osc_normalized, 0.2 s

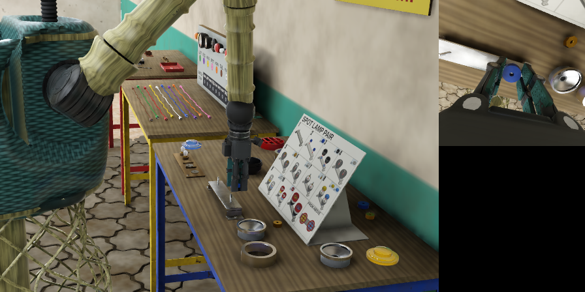R 540 -220 96, 0 1 -100, -22 -98 -1, 33. Base. Camera -314 -1633 751, 46 83 -31, 88 -48 3

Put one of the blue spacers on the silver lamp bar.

[-0.074, 0.024, -0.033, -0.005, 0.012, 0.000, 0.48, 0.000, 0.000, 0.000]
